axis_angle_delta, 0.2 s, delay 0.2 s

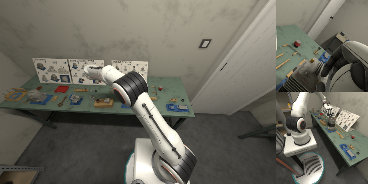R 554 304 1042, 4 -25 -97, 19 -95 26, 4, tips 24 48 155, 25 85 157, 9 62 102, -14 58 92, -30 56 85. Base. Head 3 49. Camera 19 163 1634, 65 3 -76, 5 -100 0

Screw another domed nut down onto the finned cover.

position: 0.0 -0.1 -0.6; rotation: -0.13 -0.05 0.99 20.3; gripper: 0.5; thumb: 0.0 0.0 0.0; index: 0.0 0.0 0.0; middle: 0.0 0.0 0.3; ring: 0.0 0.0 0.0; little: 0.0 0.0 -0.1
base: 0.0 0.0 0.0
